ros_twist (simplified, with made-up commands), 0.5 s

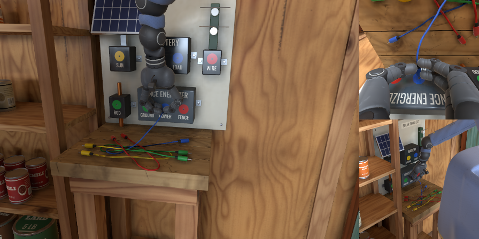R 847 1 870, 35 11 -93, -30 95 0, 2, tips 0 -16 160, 15 5 160, -15 13 162. Camera 159 -465 1093, 83 48 -29, 50 -86 2

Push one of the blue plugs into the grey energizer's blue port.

twist: {linear: {x: 0.022, y: 0.009, z: -0.001}, angular: {x: 0.00, y: -0.01, z: 0.00}}
gripper: {position: 0.000}
thumb: {thumb_x: 0.000, thumb_y: 0.002, thumb_z: -0.004}
index: {index_x: 0.000, index_y: 0.000, index_z: 0.000}
middle: {middle_x: 0.000, middle_y: -0.004, middle_z: -0.002}
